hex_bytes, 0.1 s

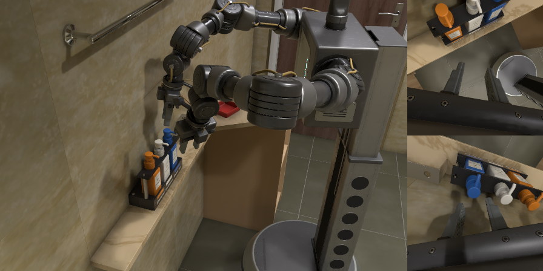R -128 703 1173, -21 98 -4, 19 0 -98, 37. L -42 690 986, -20 93 32, 85 1 53, 37. Base. Camera 1743, 0 55 84, 100 0 0

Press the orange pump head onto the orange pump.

800800800800800800A9A800800800800800800AA5800800800
